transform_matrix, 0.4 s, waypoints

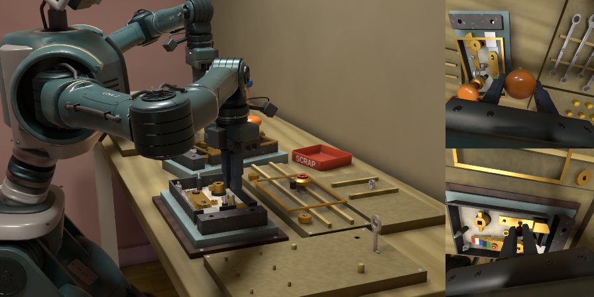R 354 -220 61, 0 0 -100, 54 -84 0, 12. L 340 232 148, 0 0 -100, -20 98 0, 51. Base. Camera 201 -1373 460, 11 96 -27, 99 -13 -3
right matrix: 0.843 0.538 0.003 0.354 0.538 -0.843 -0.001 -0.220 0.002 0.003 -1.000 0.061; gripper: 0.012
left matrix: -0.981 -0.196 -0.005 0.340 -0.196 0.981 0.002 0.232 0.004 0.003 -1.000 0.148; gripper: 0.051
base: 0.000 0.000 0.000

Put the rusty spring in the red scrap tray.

right matrix: 0.924 0.356 0.143 0.460 0.349 -0.934 0.071 -0.100 0.159 -0.016 -0.987 0.064; gripper: 0.000
left matrix: -0.981 -0.195 -0.005 0.340 -0.195 0.981 0.002 0.232 0.004 0.003 -1.000 0.149; gripper: 0.041
